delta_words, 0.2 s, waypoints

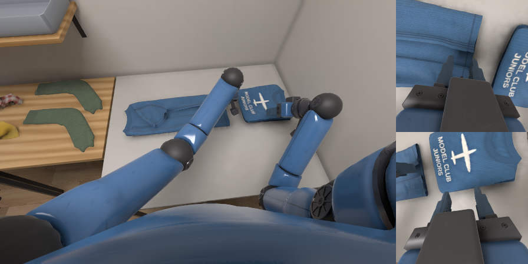R 316 589 420, -21 84 50, 98 17 12, 50. L 109 653 513, -3 96 28, 99 0 12, 35. Base. Camera 1483, 0 87 49, 100 0 0

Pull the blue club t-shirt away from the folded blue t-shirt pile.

R right 0 ccw 1 L down 15 tipaway 0 B500500500
